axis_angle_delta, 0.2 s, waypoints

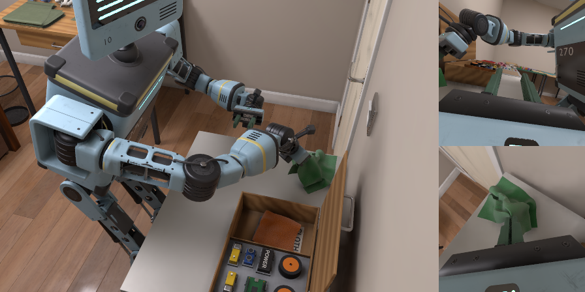R 621 133 109, 39 45 -80, 75 -66 -1, 3. L 389 198 152, 0 -96 27, -100 0 0, 40. Base. Camera 642 -878 1096, -22 69 -69, 96 29 -2

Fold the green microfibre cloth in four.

right position: -1.3 -0.9 3.0; rotation: -0.50 0.63 -0.60 3.4; gripper: 0.0
left position: 0.0 0.0 0.0
base: 0.0 0.0 0.0
